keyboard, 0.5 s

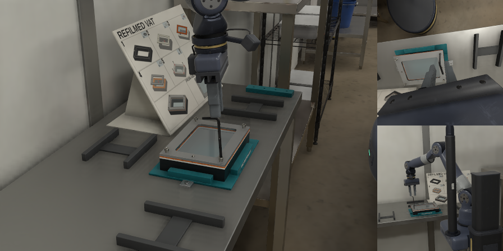R 53 355 889, 10 99 -2, -20 0 -98, 24. Base. Camera 1382, 0 40 91, 100 1 0

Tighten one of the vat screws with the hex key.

> d5 f38 s1 j1
